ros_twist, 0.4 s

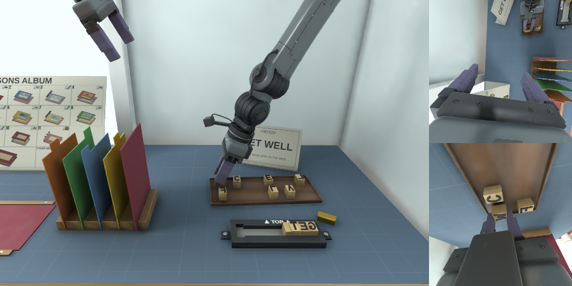R 237 -222 38, 9 36 -93, -97 25 0, 29. L 372 2 372, 13 -45 -89, -88 36 -31, 94. Base. Camera -403 -20 442, 87 -25 -41, -28 -96 0

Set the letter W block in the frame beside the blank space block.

right_twist: {linear: {x: -0.110, y: -0.027, z: 0.100}, angular: {x: 0.00, y: 0.00, z: -0.02}}
right_gripper: {position: 0.020}
left_twist: {linear: {x: 0.000, y: 0.000, z: 0.000}, angular: {x: 0.00, y: 0.00, z: 0.00}}
left_gripper: {position: 0.094}
cmd_vel: {linear: {x: 0.000, y: 0.000}, angular: {z: 0.000}}
